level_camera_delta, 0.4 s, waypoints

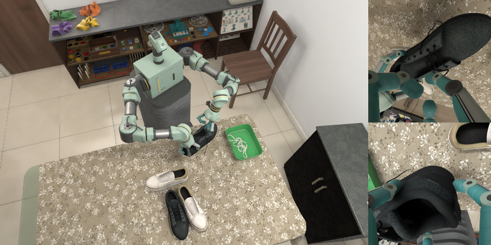R 10 1318 633, 15 98 13, -94 10 33, 90, tips 0 -57 147, 46 22 146, -47 22 147. L 113 1230 718, -29 93 -24, 70 37 61, 9, tips 0 0 146, 16 -9 109, -16 -10 109. Base. Camera 1564, -1 85 52, 100 1 0

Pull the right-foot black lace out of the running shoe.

R500498499501500498485t499528497i482486496m529475490 L500520510518500481501t500499500i500500500m500500500 B500499500
